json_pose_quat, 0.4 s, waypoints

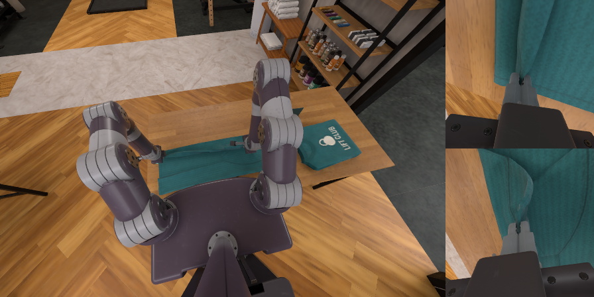R 372 -228 112, 42 -5 -91, -91 0 -42, 5. L 438 274 38, 31 7 -95, -95 2 -31, 5. Base. Camera 5 -13 863, 44 -10 -89, -21 -98 0
{"right": {"position": [0.372, -0.228, 0.112], "rotation": [0.135, -0.685, 0.695, -0.170], "gripper": 0.005}, "left": {"position": [0.438, 0.274, 0.038], "rotation": [0.135, -0.696, 0.700, -0.086], "gripper": 0.005}, "base": [0.000, 0.000, 0.000]}

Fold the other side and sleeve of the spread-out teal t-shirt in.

{"right": {"position": [0.342, -0.227, 0.076], "rotation": [0.134, -0.685, 0.694, -0.175], "gripper": 0.007}, "left": {"position": [0.429, 0.273, 0.033], "rotation": [0.181, -0.688, 0.693, -0.113], "gripper": 0.007}}
